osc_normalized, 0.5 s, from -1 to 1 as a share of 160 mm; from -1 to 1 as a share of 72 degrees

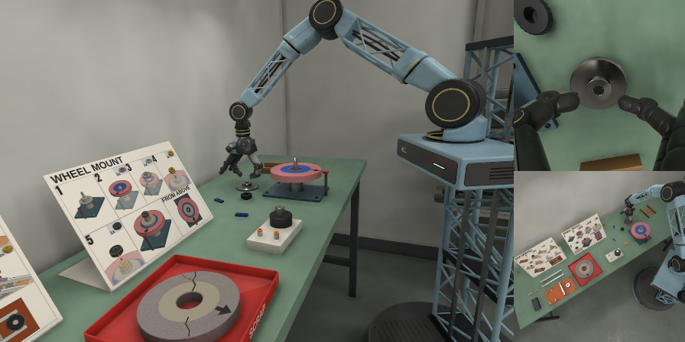R 705 -355 52, 0 0 -100, 75 -66 0, 49, tips 0 -38 158, 30 123 159, 0 35 161, -30 125 157. Camera 636 943 439, 2 -96 -27, -100 0 -6

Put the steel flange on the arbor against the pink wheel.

[-0.006, -0.013, -0.193, 0.000, 0.000, 0.000, 0.35, 0.000, 0.000, 0.000, 0.000, 0.000, 0.000, 0.000, 0.000, 0.000, 0.000, 0.000, 0.000]
